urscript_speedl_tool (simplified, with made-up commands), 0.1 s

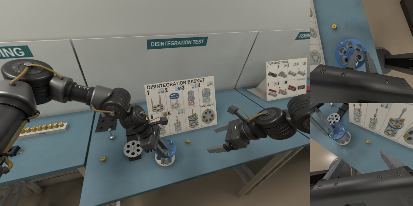R 248 438 337, -52 79 33, 54 0 84, 110. L 39 483 315, 57 82 -11, -18 0 -98, 23. Base. Camera 584, 0 59 80, 100 0 0

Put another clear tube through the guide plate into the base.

right: speedl(in_tool([0.000, 0.000, 0.000, 0.00, 0.00, 0.00]), a=5)
right: rq_move(0)
left: speedl(in_tool([0.001, 0.003, 0.002, 0.00, 0.00, 0.00]), a=5)
left: rq_move(166)
set_base([0.000, 0.000, 0.00])
